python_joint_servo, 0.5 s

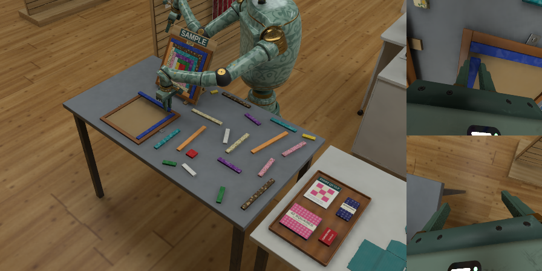R joints 60 -5 56 100 96 129 91, 492 -516 154, 33 -19 -93, -43 -90 3, 110. L joints 75 21 -70 54 99 -104 10, 610 205 51, 1 -1 -100, 79 61 0, 20. Torso joints 334. Base. Camera 754 1830 1313, -15 -73 -67, -98 20 0
right.servo_j([1.055, -0.094, 0.978, 1.740, 1.671, 2.249, 1.594])
right.gripper.move(0.110)
left.servo_j([1.302, 0.366, -1.217, 0.946, 1.733, -1.818, 0.182])
left.gripper.move(0.020)
torso.move(0.334)
base.move(0.000, 0.000, 0.000)

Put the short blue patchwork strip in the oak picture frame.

left.servo_j([1.283, 0.358, -1.217, 0.925, 1.708, -1.786, 0.158])
left.gripper.move(0.011)
base.move(0.000, 0.000, -0.001)
